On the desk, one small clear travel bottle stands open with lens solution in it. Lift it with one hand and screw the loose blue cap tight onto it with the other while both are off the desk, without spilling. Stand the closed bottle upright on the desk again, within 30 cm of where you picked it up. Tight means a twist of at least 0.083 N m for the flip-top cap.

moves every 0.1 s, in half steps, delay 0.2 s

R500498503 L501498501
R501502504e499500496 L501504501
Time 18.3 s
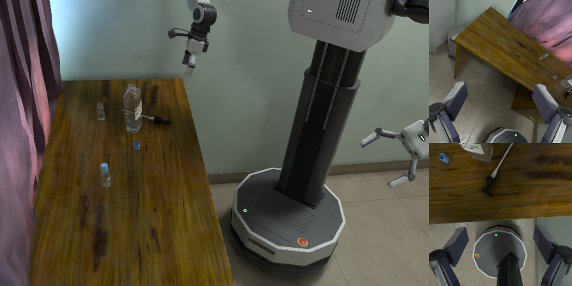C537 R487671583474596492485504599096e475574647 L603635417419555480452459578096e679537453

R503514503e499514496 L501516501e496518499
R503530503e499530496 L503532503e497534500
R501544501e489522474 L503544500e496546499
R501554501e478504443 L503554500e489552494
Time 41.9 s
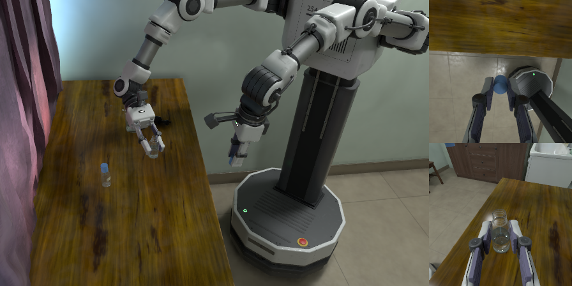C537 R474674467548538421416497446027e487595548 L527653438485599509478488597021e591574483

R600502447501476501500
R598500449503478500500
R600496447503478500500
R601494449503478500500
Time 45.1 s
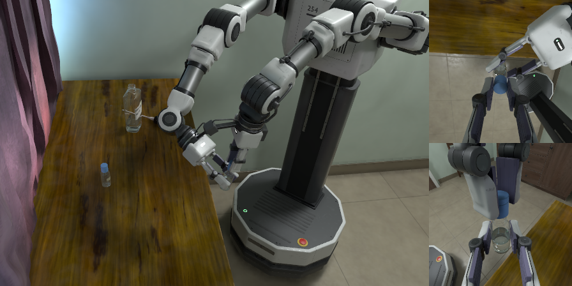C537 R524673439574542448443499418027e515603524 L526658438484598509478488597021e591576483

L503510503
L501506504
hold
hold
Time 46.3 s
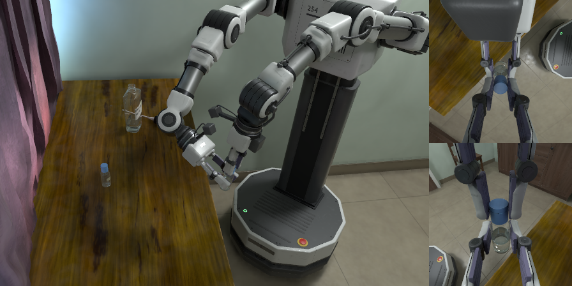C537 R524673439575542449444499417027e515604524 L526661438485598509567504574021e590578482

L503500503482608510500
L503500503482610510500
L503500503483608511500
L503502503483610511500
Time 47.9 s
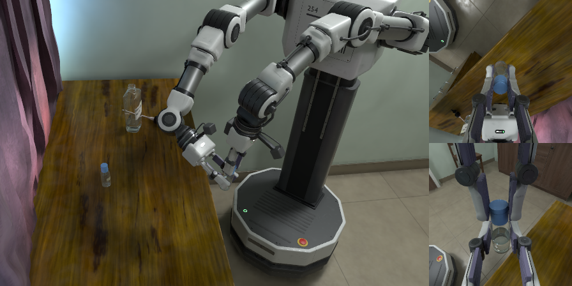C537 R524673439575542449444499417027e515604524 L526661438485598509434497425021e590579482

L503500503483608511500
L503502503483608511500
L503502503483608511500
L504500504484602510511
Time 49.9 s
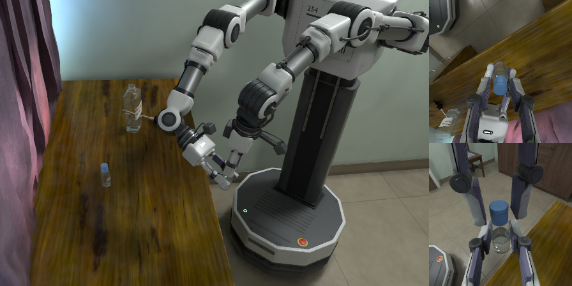C537 R524673439575542449444499417027e515604524 L526661438485598509470504405033e590579483

L503498503518388490500
L504498501517390489500
L504498501517390489500
L506498503516396490500
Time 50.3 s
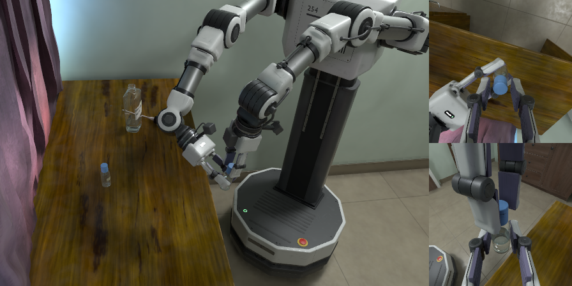C537 R524673439575542449444499417027e515604524 L526661438484598509547515413033e590579482

L504498504511432494500
hold
hold
L504498501500500500485
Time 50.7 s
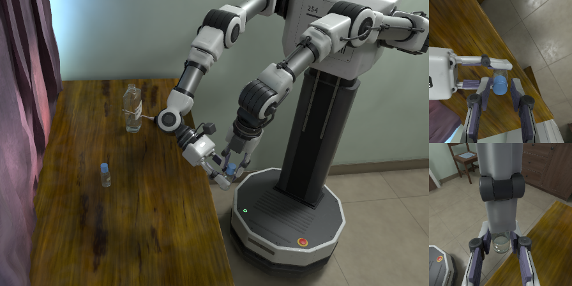C537 R524673439575542449444499417027e515604524 L526661438485598509588518456033e590579482

hold
hold
hold
L503498503499508501500
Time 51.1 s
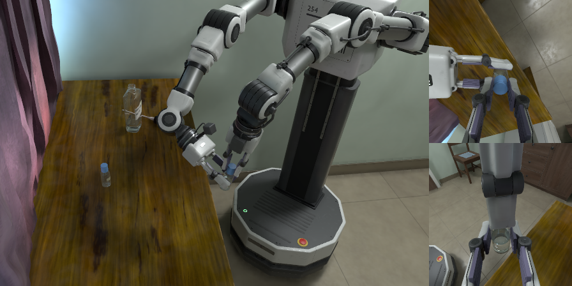C537 R524673439575542449444499417027e515604524 L526661438485598509588518457022e590579482

L503498503493540504494
L503498503489576508500
L503498503484596510500
L503500503484600510500
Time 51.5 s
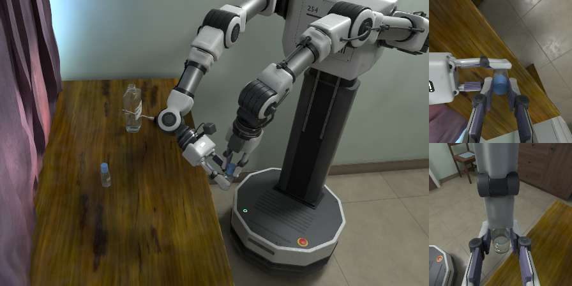C537 R524673439575542449444499417027e515604524 L526661438485598509579517441022e590579482

L503498503484600510500
L503498503484602510500
L504498504484600510500
L504500504484600510500
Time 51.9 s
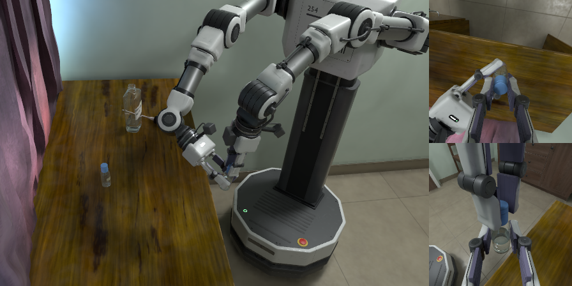C537 R524673439575542449444499417027e515604524 L526661438485598509520512403022e590579482

L504500504484602510500
L503498503484602510500
L504498501484602510500
L504500501484600510500
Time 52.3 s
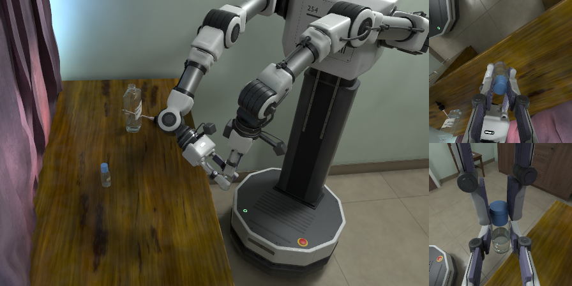C537 R524673439575542449444499417027e515604524 L526661438485598509451500413022e590579482

L506500503486590508500
L503498503487580510500
L503498503490568507500
L503498503491558506500
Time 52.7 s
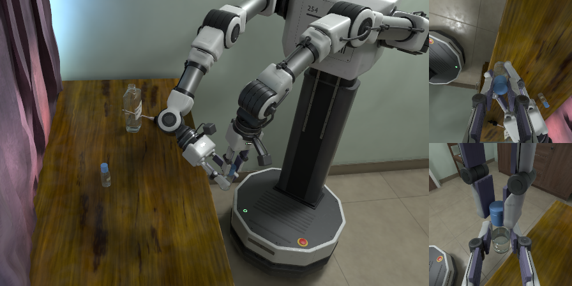C537 R524673439575542449444499417027e515604524 L526662438485598509408489463022e590579482

L504500501493546504500
L504498501493536504500
hold
L504498504499508501500
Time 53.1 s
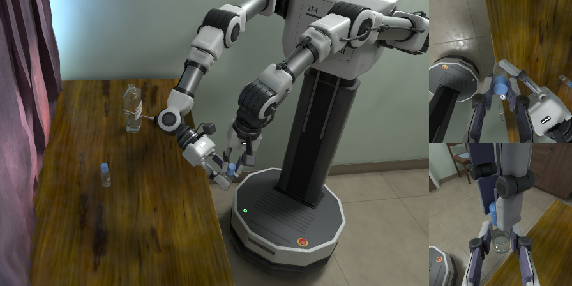C537 R524673439575542448443499418027e515603524 L526662438485598509401485500022e590579482

hold
hold
L503498503500500500528
hold
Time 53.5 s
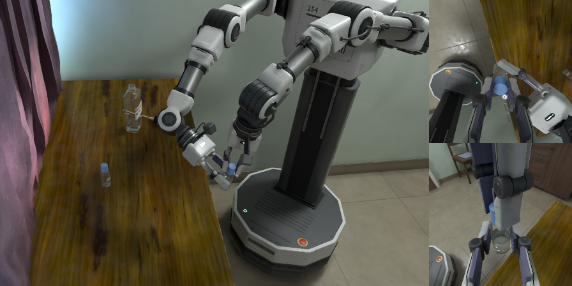C537 R524673439575542448444499417027e515603524 L526662438484598509401484506022e590578483

hold
hold
hold
L506488503
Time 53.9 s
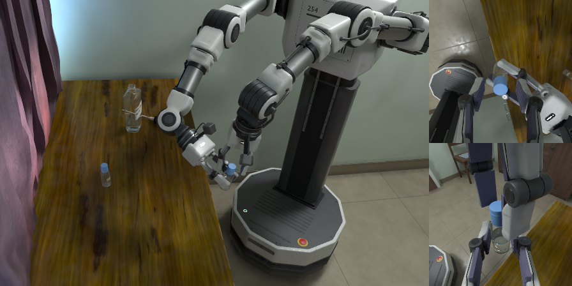C537 R524673439575542449444499417027e515604524 L526662438485598509401484506050e590579483

L508476500
L514458497
R501498504 L521444496
R494498508500502500500 L530440493
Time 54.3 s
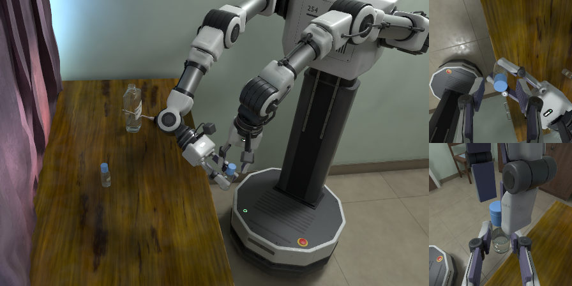C537 R524673439575542449444499417027e515604524 L526659438485598509401484506050e590577483

R481500515500506500500 L540444492
R460500528499512501500 L547454491
R439502538497516500500 L547462491
R419502546497518500500 L537472492
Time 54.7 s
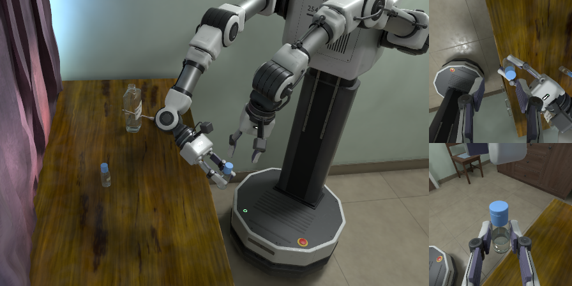C537 R521674441574542447442499419027e514603524 L532648436484598509402484506050e594567484

R409504553497520500500 L524482496
R403500556497522500500 L513490499
R405498557497522500500
R406496556499522499500
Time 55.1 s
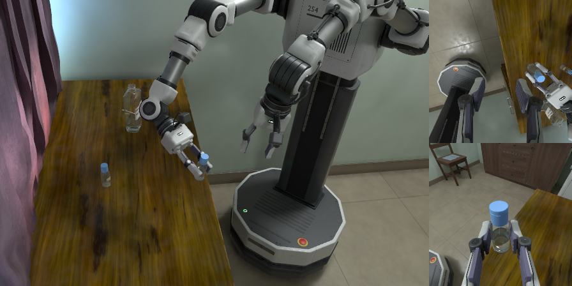C537 R504675450566540436431497428027e505599530 L539643434484598509402484506050e598560484

R407494557499522499500
R407494557497522500500
R407494557497522500500
R409494558497522500500
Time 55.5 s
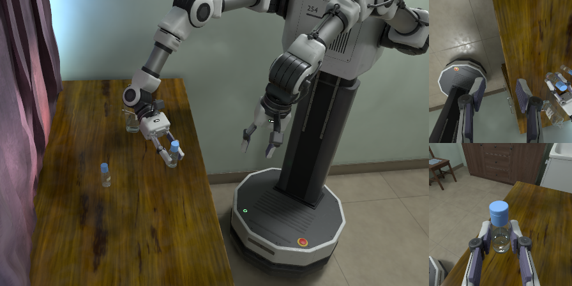C537 R484674462555538426421497439027e494596540 L539643434485598509401484506050e598560484

R409492558497524500500
R410492560497524500500
R409492561497524500500
R410492563497522500500
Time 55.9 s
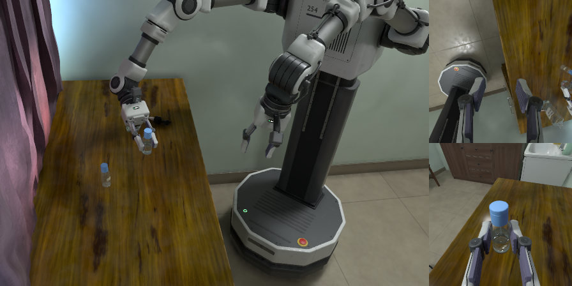C537 R464673473543536417412496453027e484595551 L539643435485598509401484506050e598560484

R412492564497522500500
R416494566497524500500
R416496568499524499500
R416498571499524499500
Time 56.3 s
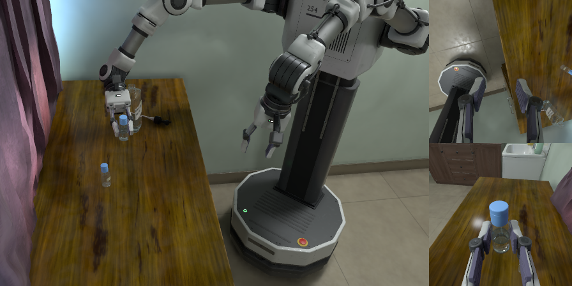C537 R445672486529534411405496468027e477596563 L539643435485598509401484506050e598560484

R417500573497524500500
R420502576497524500500
R423504578497522500500
R428508581497522500500
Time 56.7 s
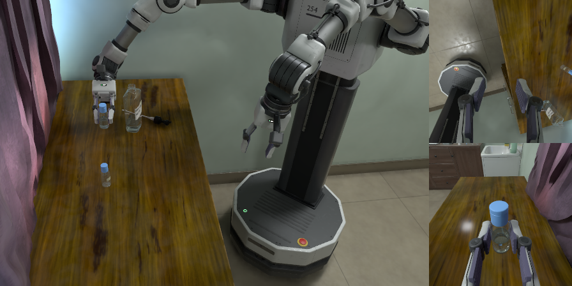C537 R427673501514532406401497484027e472599574 L539643435485598509401484506050e598560484

R431510584497524500500
R438516588497524500500
R445520590497524500500
R454528593497524500500
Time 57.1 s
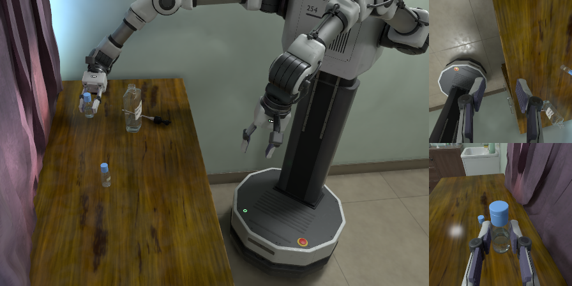C537 R411675517500531405400497500027e469605584 L539643435485598509401484506050e598560484

R462534593497524500500
R472542594497524500500
R483546595499524501500
R495552595497524500500
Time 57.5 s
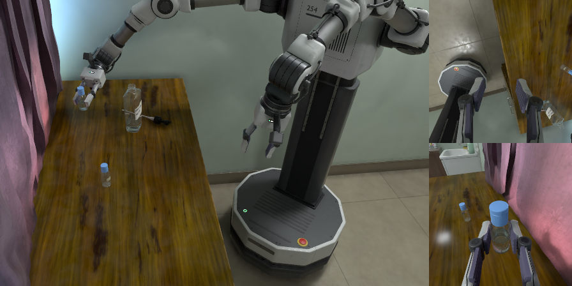C537 R401682536484529406401498516027e467611593 L539643435485598509401484506050e598560484

R506558592499522499500
R516562588499522499500
R525566582497522500500
R528566571497520500500
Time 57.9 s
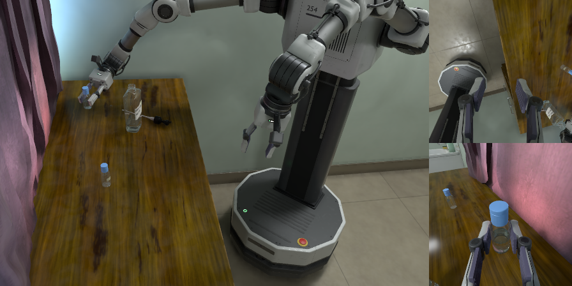C537 R399694555469527409405499531027e467617601 L539643435485598509401484506050e598560483

R525564557499516499500
R518558536500512500500
R514552520500508500500
R508538506
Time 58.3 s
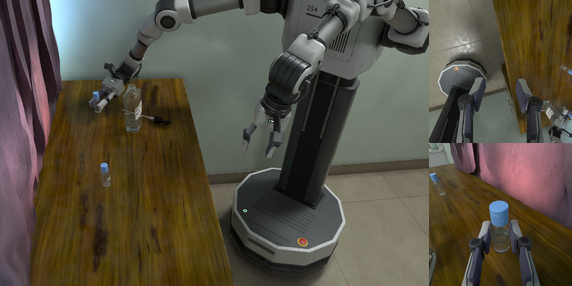C537 R404708569458526413410500544027e469626604 L539643435485598509401484506050e598560483

R506526503
R503512500
R504504499
R504500499
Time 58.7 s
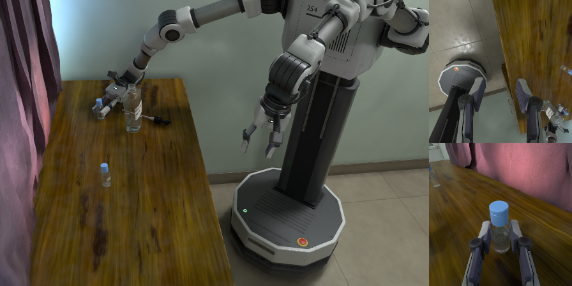C537 R405716571456526414411500546027e472637603 L539643434485598509401484506050e598560483

hold
hold
hold
hold
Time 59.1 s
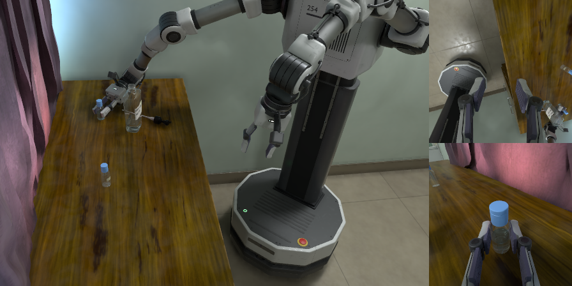C537 R405716571456526414411500546027e473638603 L539643435485598509401484506050e598560483

R503496500500500500500
hold
hold
hold
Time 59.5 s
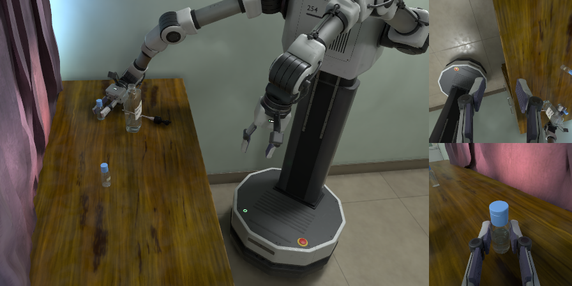C537 R405716571456525414411500546027e473638603 L539643435485598509401484506050e598560483

R503496500500500500518
hold
hold
hold
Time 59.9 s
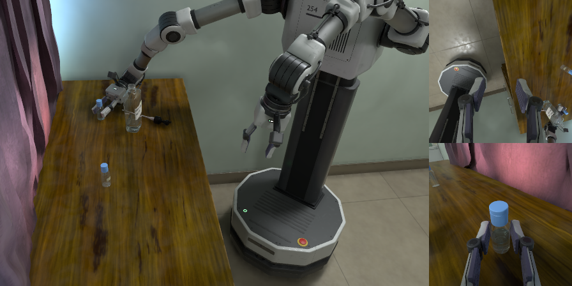C537 R405716570456526414411500546041e473638603 L539643435485598509401484506050e598560483

R506496503
R508494511
R515488524
R525478540
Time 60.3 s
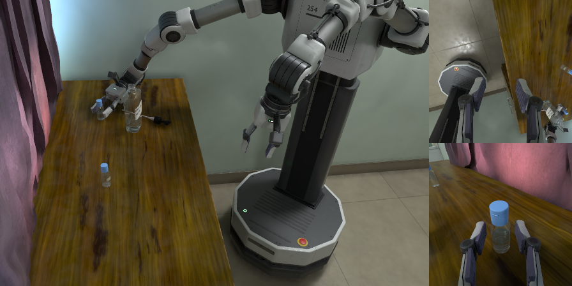C537 R405716571456526414411500546045e473638603 L539643435485598509401484506050e598560483

R529464553501500501524
R531450557
R531436554500498500500
R528426548
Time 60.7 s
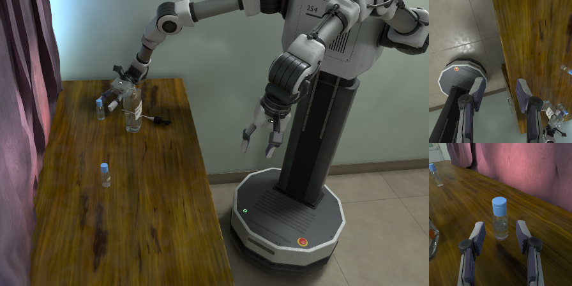C537 R409711579455526415412499547057e470631607 L539643435485598509401484506050e598560483

R524428541
R518444530
R513464519
R507482507
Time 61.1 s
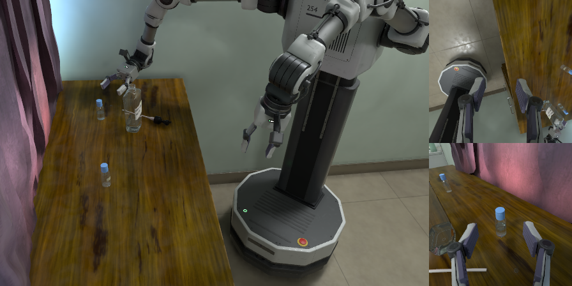C537 R414698588455526415412500547069e468613624 L539643435485598509401484506050e598560483

L503500500
hold
hold
hold
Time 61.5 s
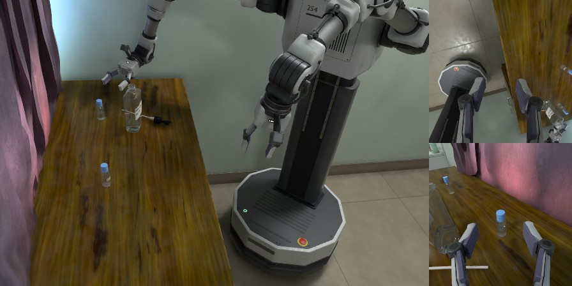C537 R415696590456526414411500546069e470609632 L539643434485598509401484506050e598560483

hold
R504494501
R504492499
hold
